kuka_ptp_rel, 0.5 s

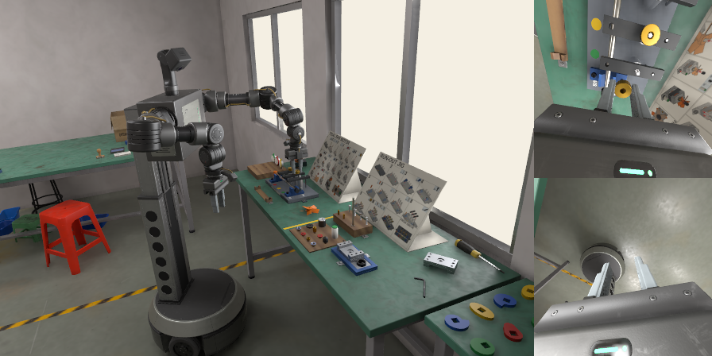R joints 115 70 -121 131 -79 2 -22, 364 -433 217, 0 0 -100, -17 -98 0, 41. L joints 92 15 -112 73 -70 8 88, 599 171 136, 0 0 -100, 87 49 0, 27. Torso joints 810. Base. Camera 802 -1638 810, -19 91 -36, 98 17 -7

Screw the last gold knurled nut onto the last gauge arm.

R: PTP_REL {A1 -0.14, A2 0.01, A3 0.26, A4 -0.01, A5 -0.13, A6 0.05, A7 0.01}
L: PTP_REL {A1 -1.21, A2 1.67, A3 -0.17, A4 -3.06, A5 0.38, A6 0.25, A7 9.06}
L: GRIP(0.0)
